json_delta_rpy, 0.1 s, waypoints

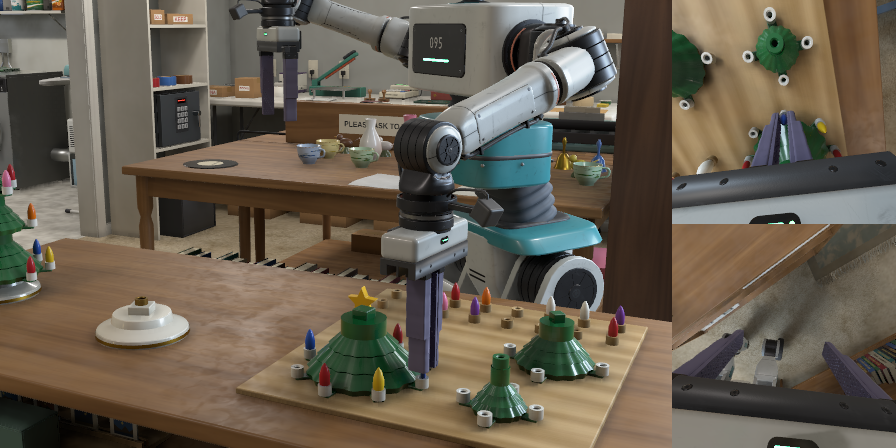R 404 -176 1032, 0 0 -100, 0 -100 0, 128. L 485 599 808, 0 0 -100, 84 54 0, 12. Base. Camera 955 1465 1203, -37 -90 -23, -92 38 0

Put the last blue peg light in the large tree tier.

{"right": {"position": {"x": -0.1, "y": -0.1, "z": 0.1}}, "left": {"position": {"x": 0.0, "y": 0.0, "z": -9.0}, "rotation": {"roll": 0.2, "pitch": -0.2, "yaw": 0.0}, "grip": 0.07}, "base": {"forward": -0.1, "left": 0.0, "turn_left": 0.0}}
